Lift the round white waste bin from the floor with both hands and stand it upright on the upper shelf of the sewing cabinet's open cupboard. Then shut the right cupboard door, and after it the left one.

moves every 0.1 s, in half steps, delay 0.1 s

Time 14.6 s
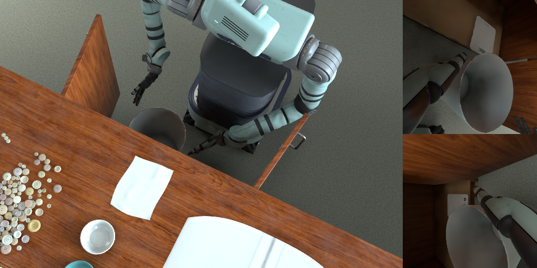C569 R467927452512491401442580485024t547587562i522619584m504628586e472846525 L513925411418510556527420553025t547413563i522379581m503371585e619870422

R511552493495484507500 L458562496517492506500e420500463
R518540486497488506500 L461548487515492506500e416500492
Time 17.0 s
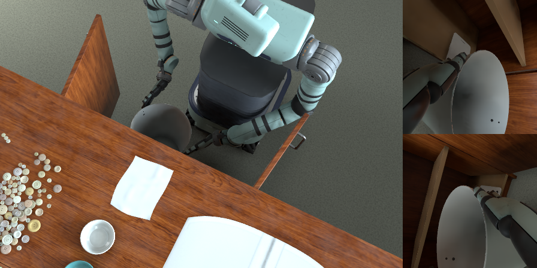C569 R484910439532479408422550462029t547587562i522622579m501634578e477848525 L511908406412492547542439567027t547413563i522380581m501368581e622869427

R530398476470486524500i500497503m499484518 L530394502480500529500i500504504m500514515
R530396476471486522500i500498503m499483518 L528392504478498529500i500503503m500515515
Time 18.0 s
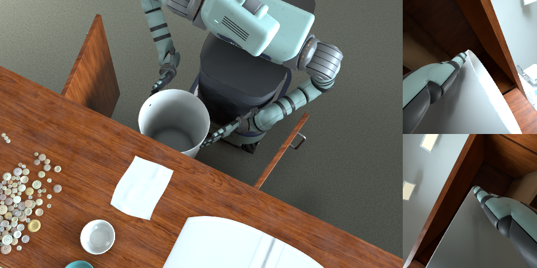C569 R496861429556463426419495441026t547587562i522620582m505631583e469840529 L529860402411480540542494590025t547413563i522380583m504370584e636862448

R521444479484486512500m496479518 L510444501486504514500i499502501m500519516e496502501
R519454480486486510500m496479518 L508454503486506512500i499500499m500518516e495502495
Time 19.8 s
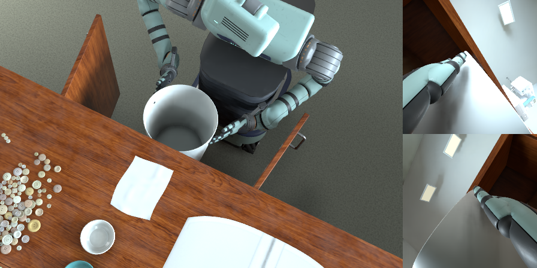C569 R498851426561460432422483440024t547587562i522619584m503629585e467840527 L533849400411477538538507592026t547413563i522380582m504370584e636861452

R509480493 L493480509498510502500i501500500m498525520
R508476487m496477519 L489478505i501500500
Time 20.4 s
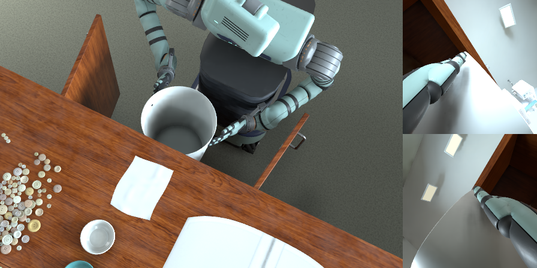C569 R496847420563459434424483438025t547587562i522619584m503630585e464841524 L531845395409476535534507594025t547413563i523380582m503371585e635863447

R480492427496480501500 L469492461497500506500e476522438
R476494412498480502500m496477519 L466492451497498506500e464522440
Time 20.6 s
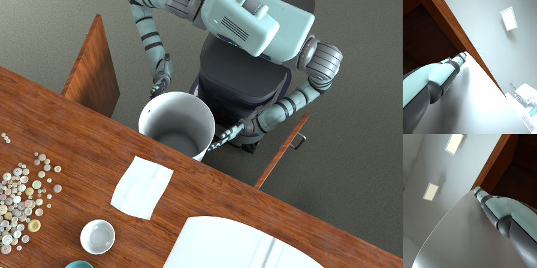C569 R492847413566458437426482435025t547587562i522619583m504630584e460844517 L528845389408475531530508595025t547413563i523380581m504371585e632865443

R473494405498480502500m496477519 L464492440499496504500
R473492403496478501500i501502497 L462492438499496504500m499526519
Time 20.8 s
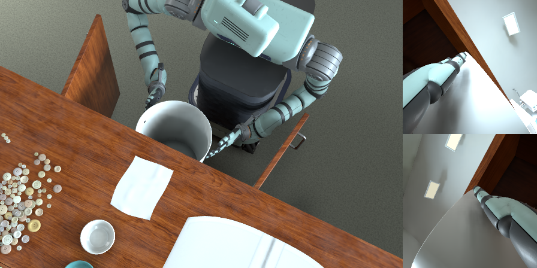C569 R488848403568458440429481432025t547587562i522619583m504630584e457847508 L525845382407474526525508596025t547413563i523380581m504371585e628867439

R475490402496478501500 L462494438497496506500
R478490400498480502500i500502496 L462492436497496506500
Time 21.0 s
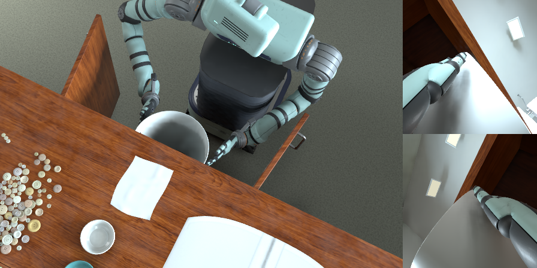C569 R484848392571456444432480429025t547587562i523619583m504630584e453848498 L522846373406473521519509598025t547413563i523380581m504372586e621869436

R480490400498482502500i500502496m495477519 L463492434497498504500
R481490401498480502500i500502495 L463492434497498504500
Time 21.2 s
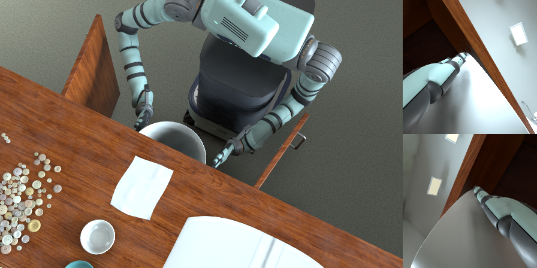C569 R480848382572456447434480427025t547587562i523620583m505630584e451849488 L519846365406472517515510598024t547413563i523380581m505373587e615870432

R483490401500480502500i500503495 L465490433499498504500
R487490405500482500500i500501498m494476519 L467490435499500504500m497524518
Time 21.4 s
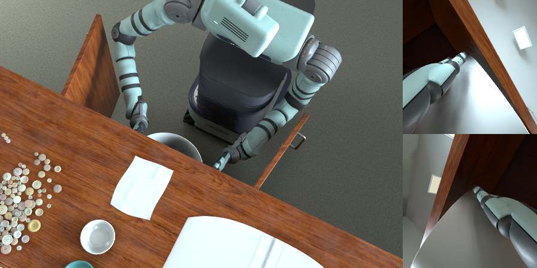C569 R477848371574455450438480425026t547587562i523621580m505630584e450849477 L517846356405470512510509599024t547413563i523380581m505373587e609870428

R490490412498484500500i500500501 L468490439497502504500
R495490423498484502500m494476518 L471490448497502504500
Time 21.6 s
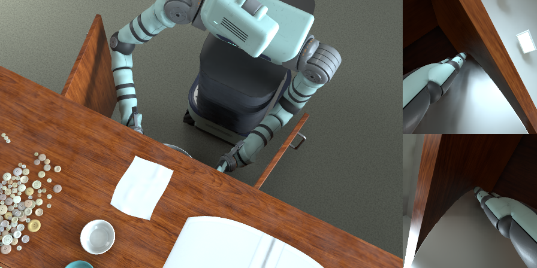C569 R474848362575454453439480423026t547587562i523622579m504629585e450848467 L515846349405469510507510599024t547413563i523380581m505372587e603870424

R499488435500484502500m494476518 L474490456498502502500m496523518
R503488448500486502500 L476490466498504502500
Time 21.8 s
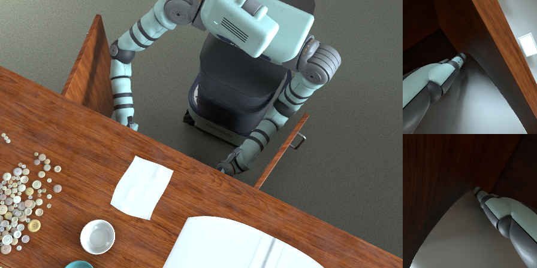C569 R472848355576454455441480422026t547587562i523621581m504629585e450847459 L513846343405468507504510599025t547413563i523380581m505372586e599869421

R507490461m495476518 L481490477m496523518e488494454
R512492473500488502500 L484494488498508502500m496523518e500496458
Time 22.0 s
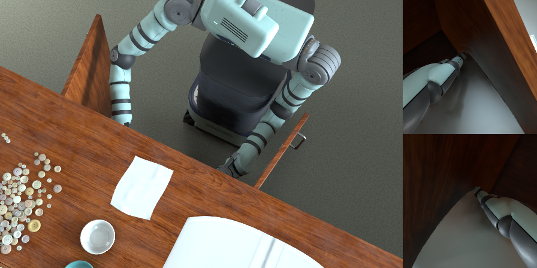C569 R471848350577454455442480421025t547587562i523621581m503629586e451846455 L512846339405468506503510599025t547413563i523380581m504371586e597869418

R513496482 L485498494
R514504488 L484502498
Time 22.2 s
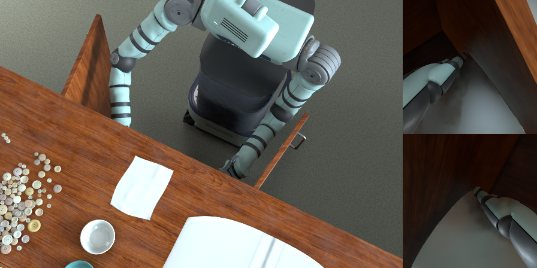C569 R471849348577455456443480421025t547587562i523621581m503628586e452846452 L512847337405468505502510600025t547413563i523380581m503371586e597869417

R516506490 L486504500e496496473
R515504492 L486504500e500496472
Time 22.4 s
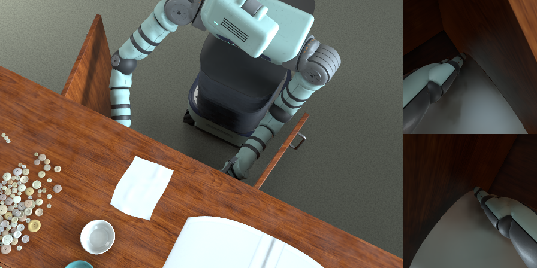C569 R470850347577455456443480421025t547587562i523621581m504628586e453846451 L511848336405468505502510600025t547413563i523380581m503371586e596868416

R515502494 L488502502e500496474
Lm497523518
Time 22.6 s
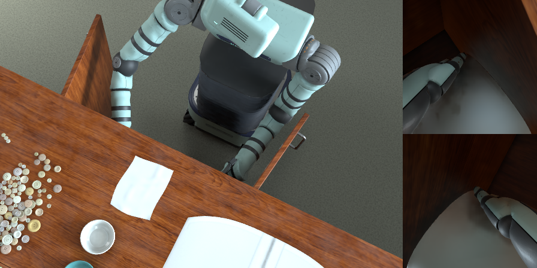C569 R470851347577455456443480421025t547587562i523621581m505628586e454846449 L511849336405468505502510600025t547413563i523380581m504371586e596868415

L487494506
Rm493477517
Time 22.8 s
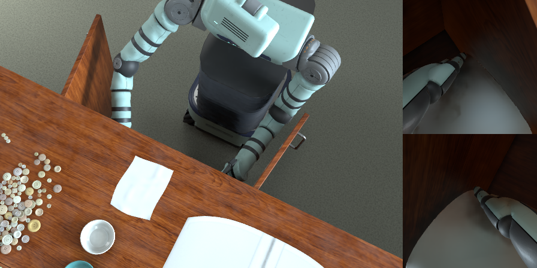C569 R470851347577455456443479421025t547587562i523621581m505628586e454846449 L511849335405468505502510600025t547413563i523380581m504371586e596868415

L489492509
Rm492477517
R512492500 L491492507500510500500m496523517
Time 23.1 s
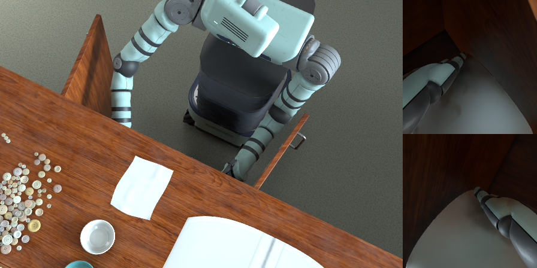C569 R470851347577455456443479421025t547587562i523621581m505628587e454846449 L511849335405468505502510599025t547413563i523380581m504371586e596868415

R506492499500492500500 L496490501500506500500
R500492500m492478516 L498490498500504502500
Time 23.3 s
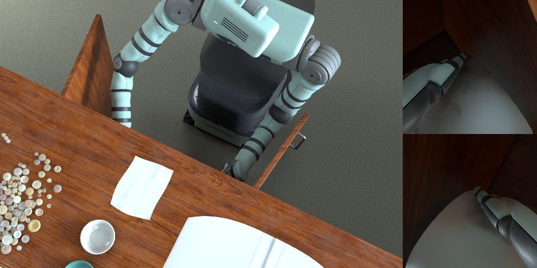C569 R470851346577455456443479421024t547587562i523621581m505627588e454846449 L512849335405468504501509600024t547413563i523380581m504373587e596868415

R498492500502494500500m492481514 L500490498500504502500
R496492501 L502492498500502502500m497517512e504498484
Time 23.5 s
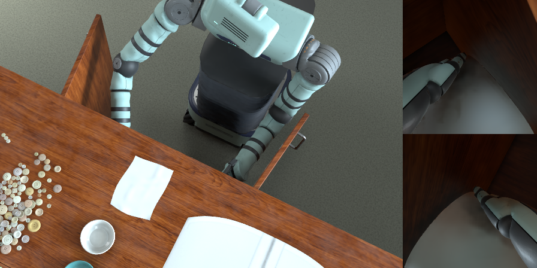C569 R468851346577455456443480421022t547587562i523621581m503623592e453846449 L512849334405468502499509600022t547413563i523380581m503377591e596868415

R492492501502496500500m494484511 L505492495502500502500
R488492500504498501500 L507492493502498502500m498513509
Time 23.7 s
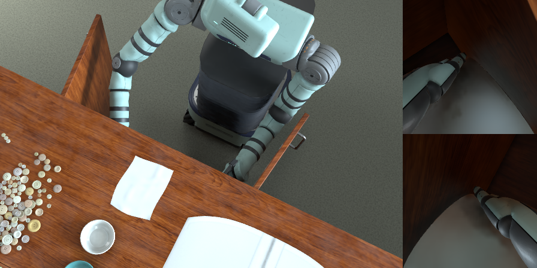C569 R467851346577455455442480421020t547587562i523621581m501619595e453845449 L513849333406467500497508600020t547413563i523380581m502381595e596868415

R486494502m496490506 L509492491502496502500m499511508
R488494511502500498500m496496503 L512490502m500502502
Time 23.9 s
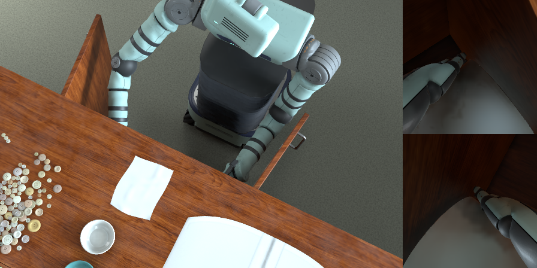C569 R465850346577456454442481421017t547587562i523621581m499613600e452844449 L514849332406466498495507600017t546413563i523380581m501387599e596868416

R497494522503504496500m498499500 L512490518498504502500m500497498
R503496539503506492500m504509494 L511488538498508502500m501495496
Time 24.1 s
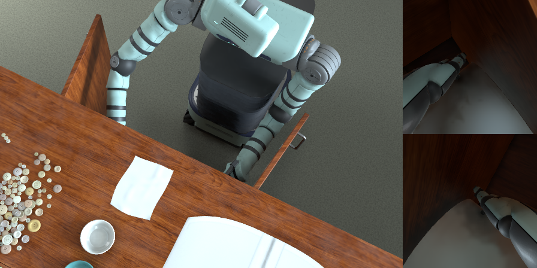C569 R464851347576456453441482421016t547587562i523621581m496610602e451845452 L515848333406466497495507600016t547413563i523380581m501389601e597869417

R502496555504508488500m506514489 L514488557498510502500m503488491
R505500569506512487500m506513490 L521488569495512503500m503488490
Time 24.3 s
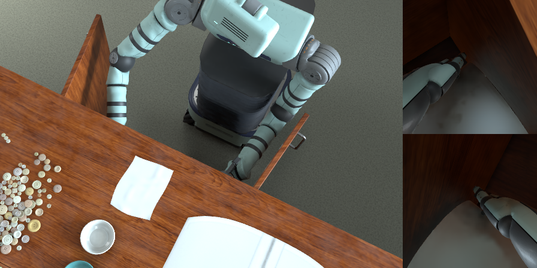C569 R464851352573454450438486423018t547587562i523621581m498614598e450846459 L516847338406466500498508600018t547413563i523380581m501385598e601869420

R507502580506512485500m504509492 L525486580495514505500m502489490
R508504586506510485500m502507493 L528488589497518504500m501493493
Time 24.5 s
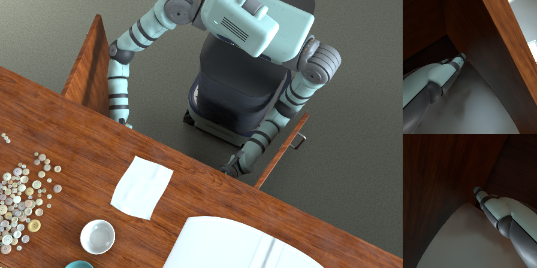C569 R464851360568452445434491425023t547587562i523621581m502623591e449848470 L518846346407465505502509600022t547413563i523380581m503376591e605870426

R508506588508510487500 L530490589497518504500
R506506586510508487500 L532490587499518504500e557496540
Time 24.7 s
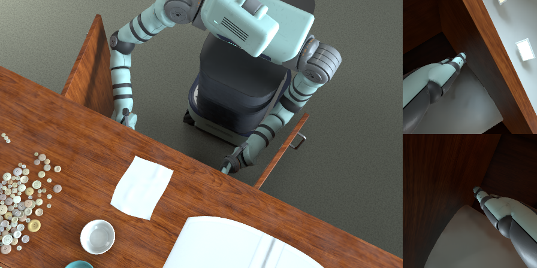C569 R465852369563450441431497428025t547587562i523621581m503627587e450849481 L521845356407464511508510599025t546413562i523380581m504372586e612870431

R504506585510506489500 L534488588500518502500e564494535
R504502585509504491500 L538488588502520502500e564488537
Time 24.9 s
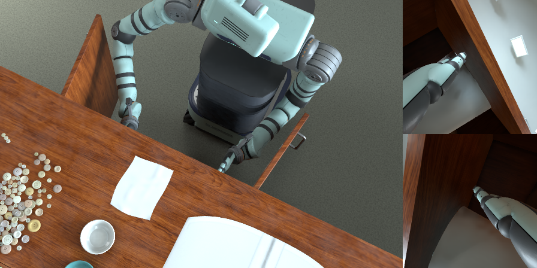C569 R465853378559450437428504430025t547587562i523621581m503629586e450848491 L525844366408463517514510599025t546413562i523380581m504371585e619869436

R504498587509502493500 L541486586504520503500e563484539
R502492587511500495500e501462581 L543482583504518503500e564478537
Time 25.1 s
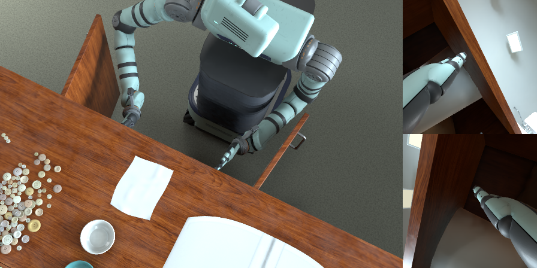C569 R465853388556451434427509432025t547587562i523621581m503629586e450844500 L529843375410463522521508597025t546413562i523380581m504371585e626867440

R500488585512498498500 L545480581506516501500e568474536
R498482585512496498500 L545474581508516501500
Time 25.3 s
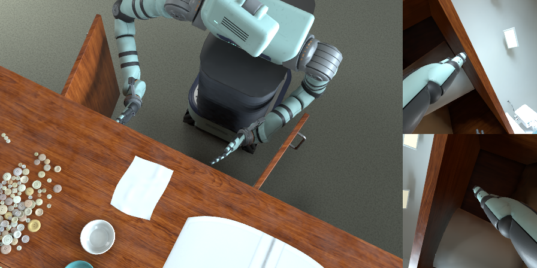C569 R465853397556454431428514432025t547587562i523621581m503629586e450839510 L533842385411462527526507596025t546413562i523380581m504371585e634864445

R497476582512496500500 L548470577508516501500
R496472574510496501500 L545468569508514501500
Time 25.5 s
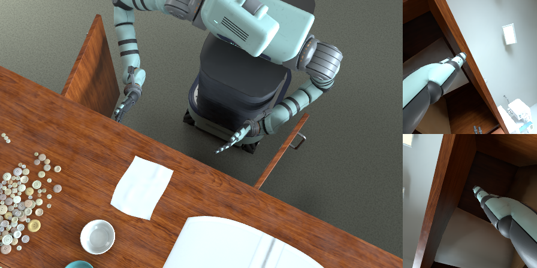C569 R464851407556457429429518432025t547587562i523621581m503629586e449830517 L538839393413461530531503595025t546413562i523380581m504371585e641860450

R496472560508496501500 L537470556508512501500
R497478538506498501500 L525478536506508501500
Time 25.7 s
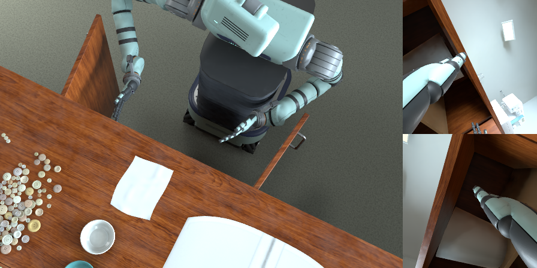C569 R464848414557461428429520432025t547587562i523621581m503629586e447821522 L543836401414461533536500593025t546413562i523380581m504371585e647856453

L512488516
R502496502
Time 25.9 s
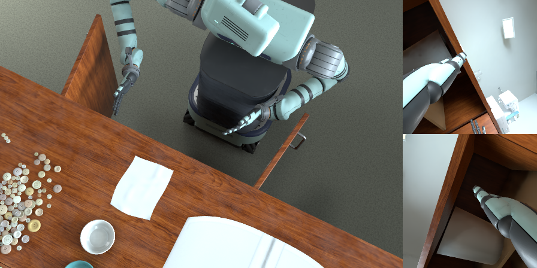C569 R464847417558463428430522432025t547587562i523621581m503629586e447819523 L545834403415460534538498593025t546413562i523380581m504371585e649854454

hold
hold
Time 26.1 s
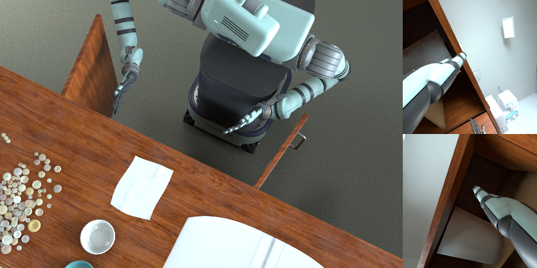C569 R464847417558463428430522432025t547587562i523621581m503629586e447819523 L545834404415460534538498593025t546413562i523380581m504371585e649854454

R502490502498498502500 L502492500
R502476502e504490503 L502480500498500502500e491488507
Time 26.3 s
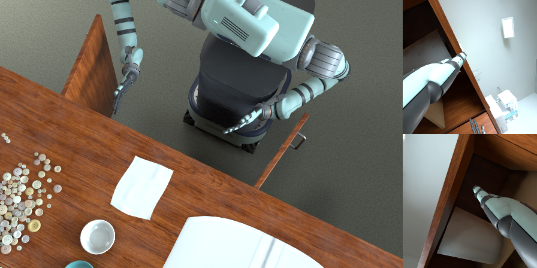C569 R464847418558462428430521432025t547587562i523621581m503629586e447819523 L545834404415460534538498592025t546413562i523380581m504371585e649854454

R502462500e511480508 L504464503e485472518
R502450502498500502500e511470508 L503452505e486462516
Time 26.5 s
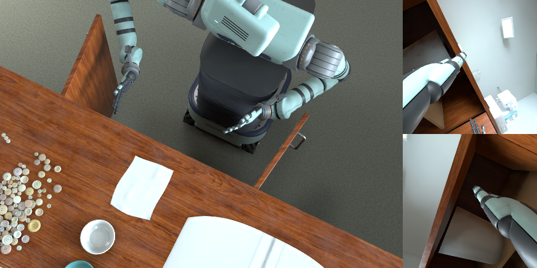C569 R463843417559462429430520432025t547587562i523621581m503629586e448816524 L545831404415459535538499592025t546413562i523380581m504371585e648851456

R502442502e509464507 L502446502e491462507
R502446500e507462507 L502448500500500500500e494460503
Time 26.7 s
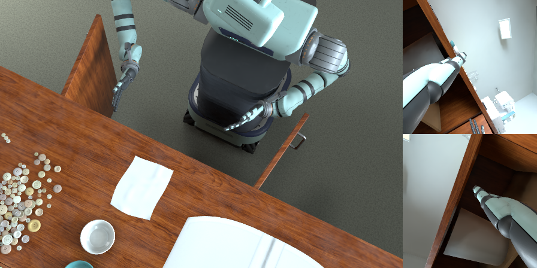C569 R464837418559461429430519431025t547587562i523621581m503629586e449812526 L545825404415459535538500592025t546413562i523380581m504371585e647847457

R502456500e508464503 L502456500e493460505
R502460500e508466501 L502460500e491460509
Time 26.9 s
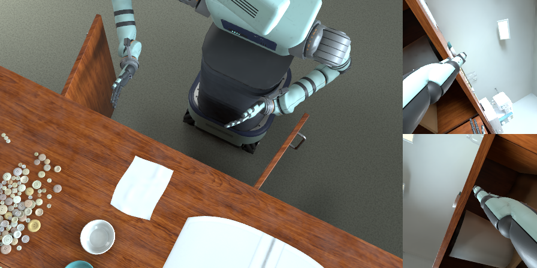C569 R464832418559461429430519431025t547587562i523621581m503629586e450808526 L545820404416459535538500592025t546413562i523380581m504371585e646842457

R502460500e508466501 L502460500e491460509
R500458500e508464501 L502460500e493460505
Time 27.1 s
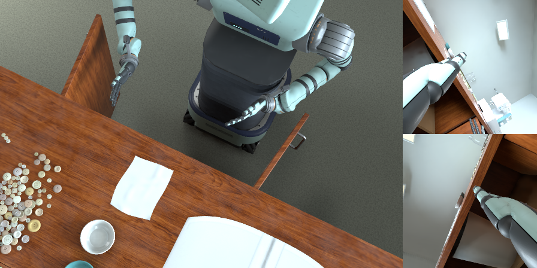C569 R464828418559461429430519431025t547587562i523621581m503629586e451804526 L545815404416459535538500592025t546413562i523380581m504371585e645838459

R502460500e506464501 L502460500e493460505
R502462500e506464501 L502462500e491460507
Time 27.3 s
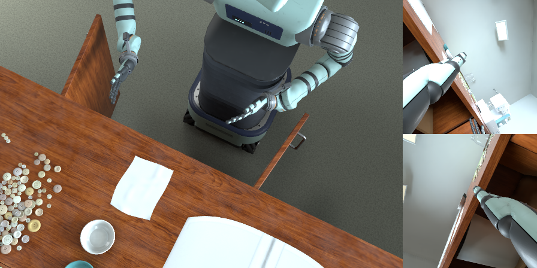C569 R464823418559461429430519431025t547587562i523621581m503629586e451800527 L545811404416459535538500592025t546413562i523380581m504371585e644833459

R502462500502502500500e506464501 L502462500e491460507
R502462500e506464501 L502462500e491460507
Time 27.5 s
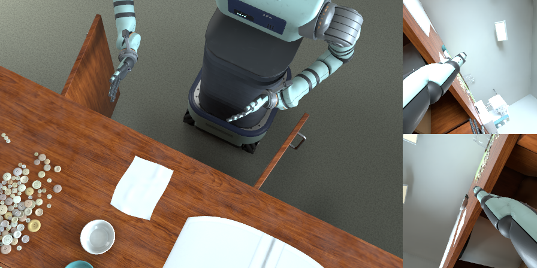C569 R464819418559462429430519431025t547587562i523621581m503629586e452796527 L545807404416459535538500592025t546413562i523380581m504371585e644829460

R502472500502500500500e506468497 L500472500502500498500e488460511
Re507478495 L500486498e488470511
